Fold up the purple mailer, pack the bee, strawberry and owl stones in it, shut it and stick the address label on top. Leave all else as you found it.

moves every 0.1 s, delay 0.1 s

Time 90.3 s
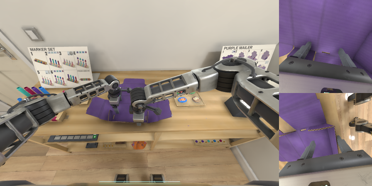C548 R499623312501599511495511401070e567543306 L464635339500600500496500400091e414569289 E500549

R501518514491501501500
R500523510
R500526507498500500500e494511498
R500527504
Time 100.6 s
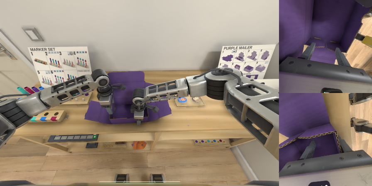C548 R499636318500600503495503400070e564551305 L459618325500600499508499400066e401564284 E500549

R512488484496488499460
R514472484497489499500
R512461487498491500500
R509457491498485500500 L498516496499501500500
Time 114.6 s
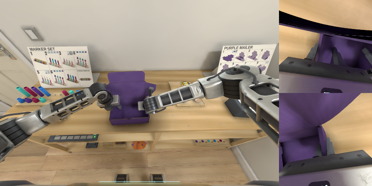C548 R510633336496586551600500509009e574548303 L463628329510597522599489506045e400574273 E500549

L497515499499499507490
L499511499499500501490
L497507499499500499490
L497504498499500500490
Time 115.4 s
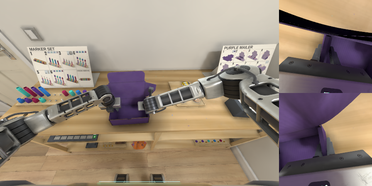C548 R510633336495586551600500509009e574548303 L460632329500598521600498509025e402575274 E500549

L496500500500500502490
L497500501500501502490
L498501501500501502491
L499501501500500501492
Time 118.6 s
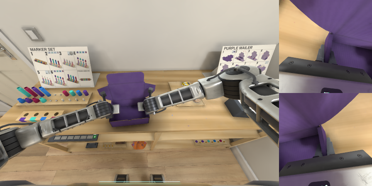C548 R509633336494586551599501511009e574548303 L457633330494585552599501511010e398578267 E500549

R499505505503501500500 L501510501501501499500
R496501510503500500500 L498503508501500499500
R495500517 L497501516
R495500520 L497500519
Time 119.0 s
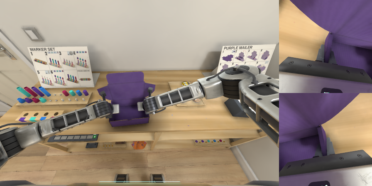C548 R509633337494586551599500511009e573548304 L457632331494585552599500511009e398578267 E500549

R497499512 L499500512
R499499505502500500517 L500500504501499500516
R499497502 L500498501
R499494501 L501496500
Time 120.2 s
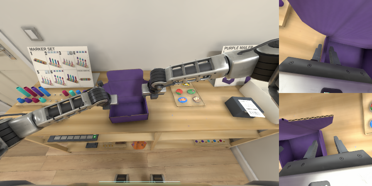C549 R518607338496594534600500509061e585529301 L457618333495588547599500511025e397572271 E500549

R563505508489504500500 L498477495496500499500
R560505517495504500500 L495478494495500499495
R554504531503505499500 L489481492494500500500
R549503543509505498500 L484486490494500500492
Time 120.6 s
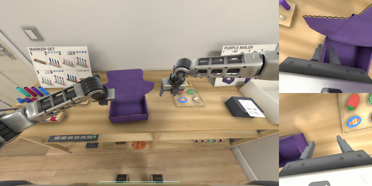C549 R544608341498598519600502503073e601529292 L456608331496591541599500511024e396569274 E500549

R546502549513505498500 L480490489494500499500
R545502549514505498500e504503497 L479493488494500499495
R545502549514505499500 L479495488494500499500
R545501550514504499500 L479495488494500500497
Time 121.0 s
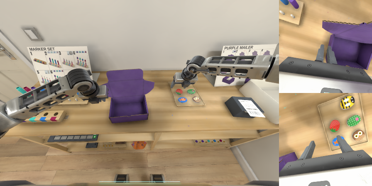C549 R565609361502594534600500496073e605530289 L448603326497594533599500511011e390564270 E500549

R545501550514505498500 L478494488494500500500
R544503549514505498500 L478494488494500499494
R541510545514504499500 L478495488494500499500
R535520539512503499500 L479495489494499500500
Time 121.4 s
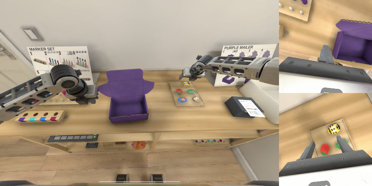C549 R585610382507585552599499488073e602535290 L438600321498597525599500511000e383559264 E500549

R520526523507502499500 L483496491495500500500
R505526509 L488497494497500500500
R498517502 L494499496498500500500
hold
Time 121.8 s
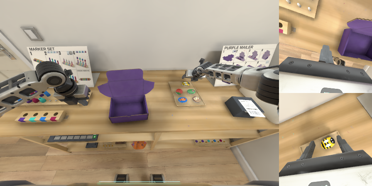C549 R594619392509579560599500485073e595545294 L431598317498598518599500511000e379554259 E500549

hold
R500500500
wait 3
R500500499 L499500500
hold
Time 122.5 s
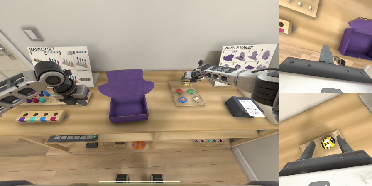C549 R594621393509579561599500485073e594546294 L431598317498599517599500511000e379554259 E500549

hold
R500500500
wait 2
R500510500
R501520499
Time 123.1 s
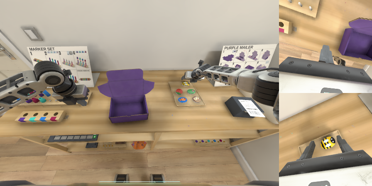C549 R594621392509579561599500485073e595546294 L430598317498599517599500511000e379554259 E500549

R500525499
R500522500
R500514500
R500505500501500500460
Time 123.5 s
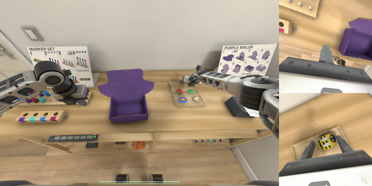C549 R594631392509579561599500485073e590553295 L430598317498599517599500511000e379554259 E500549

R500501500501500500460
R500501499500500500460
R500501500499500500490
R500498500499500500490
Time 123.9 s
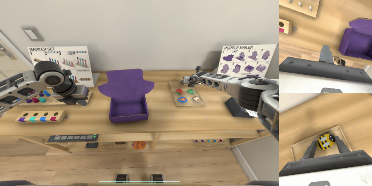C549 R595631392509579561599500485061e589554295 L430598317498599517599500511000e379554259 E500549

R500486500500500500490
R499473499500500500490
R496459496499500501460
R495471494498500501460
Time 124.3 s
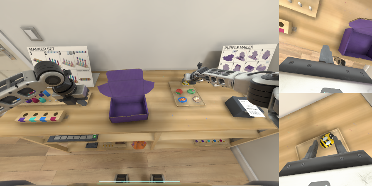C549 R594623392509579561599500485038e593549294 L430598317498599517599500511000e379554259 E500549

R498489497499500500478
hold
hold
hold
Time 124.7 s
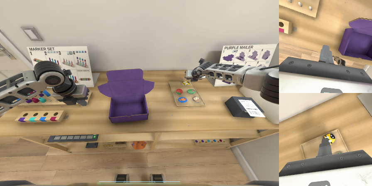C549 R593618391509580560599500485000e597543293 L430598317498599517599500511000e379554259 E500549

R501502502500499500520
R503506504501499500540
R504510507502498500540
R504514508502498500535
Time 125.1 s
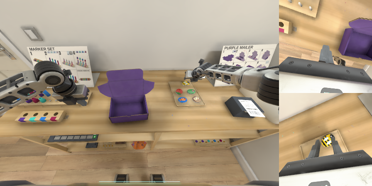C549 R594619392508579560599500486045e596544293 L430598317498599517599500511000e379554259 E500549

R503523507501498500500
R502529505
R501526502
R501518500
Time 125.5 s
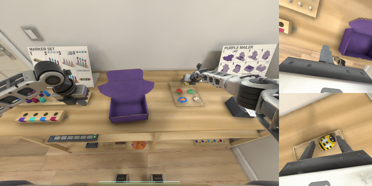C549 R595629394507579562599500489071e588553295 L430598317498599517599500511000e379554259 E500549

R501510500
R500504500500500500460
R500500500500500500460
R500499500500500500460
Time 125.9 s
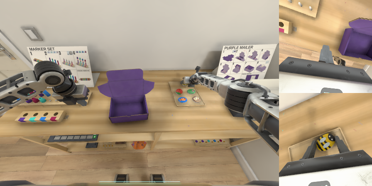C549 R595633394507578562599500489061e583558296 L430598317498599517599500511000e379554259 E500549

R500499500500500500490
R500497501500500500490
R500485501501500500490
R499470500500500500500
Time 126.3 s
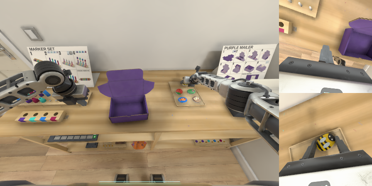C549 R595632394507578562599500489061e583558296 L430598317498599517599500511000e379554259 E500549

R496457494498499500500
R489451487497499500500
R477462474493498500500
R464478461489497501500
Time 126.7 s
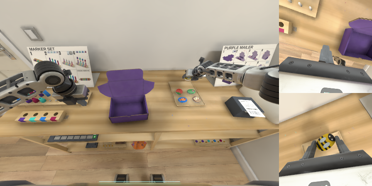C549 R592614391507580560599500490061e597543293 L430598317498599517599500511000e379554259 E500549

R456491453487496501500
R454495450486496501500
R454498449486496501500
R454498450486496501500
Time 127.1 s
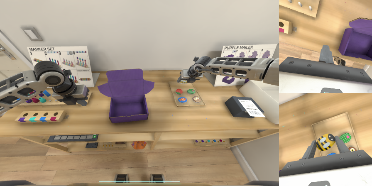C549 R574610371503590544600499495061e605533289 L430598317498599517599500511000e379554259 E500549

R453498450485495501500
R453497450485495501500
R451496452487496501500e489492510 Le500500500
R448497456488496501500
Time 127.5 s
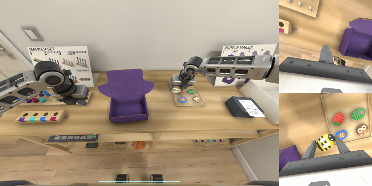C549 R555609349500597525600500501061e604530289 L430598317498599517599500511000e379554259 E500549

R443498466492496501500
R439499478496497501500
R436500487499498500500
R435500492502498500500
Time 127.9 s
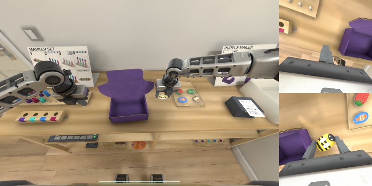C549 R530608337498599516600501506061e594529296 L430598317498599517599500511000e379554259 E500549

R435500494503498500500
R436500494503498501500e447502517
R436499494503498501500
R436499495503498500500
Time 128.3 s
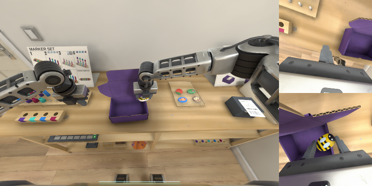C549 R502608334498598520600500509061e573530305 L430598317498599517599500511000e379554259 E500549

R436501494503498500500
R437504494503498501500
R454510496
R476517498
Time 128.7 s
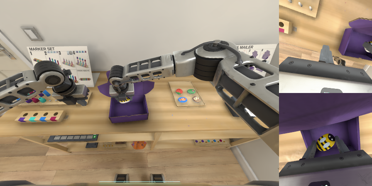C549 R478609332498597523599500511061e548533307 L430598317498599517599500511000e379554259 E500549

R492515500
hold
hold
hold
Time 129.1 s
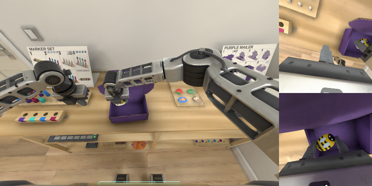C549 R472614331497597524599500511061e541537305 L430598317498599517599500511000e379554259 E500549

hold
R500518500504500500500
R500537501508500500500
R500545500510500501500
R500540500509500501512
